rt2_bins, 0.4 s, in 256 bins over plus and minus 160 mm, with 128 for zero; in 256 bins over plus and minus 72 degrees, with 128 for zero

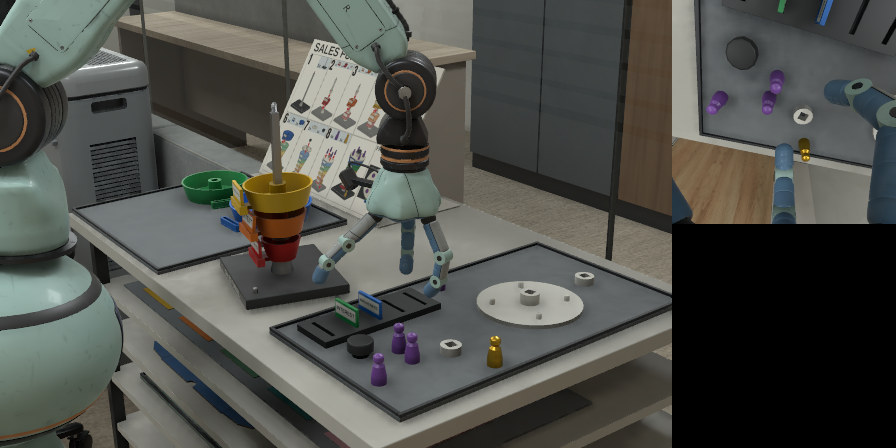R 372 -257 887, -2 1 -100, 97 -24 -2, 116, tips 0 -111 126, 38 22 147, -37 22 147. Base. Camera -327 -1188 1389, 51 79 -34, 83 -55 -3

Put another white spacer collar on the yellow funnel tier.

0 145 98 109 127 127 128 48 128 128 128 128 128 128 128 128 128 128 128 128
